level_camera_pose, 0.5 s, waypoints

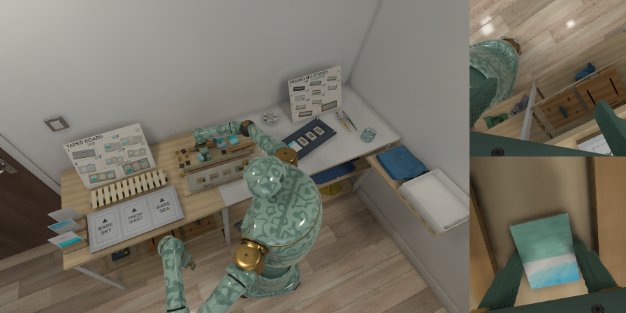R -215 1360 971, 0 100 0, 38 0 -92, 57. L -246 1167 272, -1 100 0, -93 -1 37, 110. Base. Camera 1382, -1 82 58, 100 1 0
R446840493500600500538500408057 L439792318499600500407499537110 B500500500

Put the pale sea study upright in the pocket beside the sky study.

R459830495500600500538500408047 L438792318499600500407499537110 B500500501
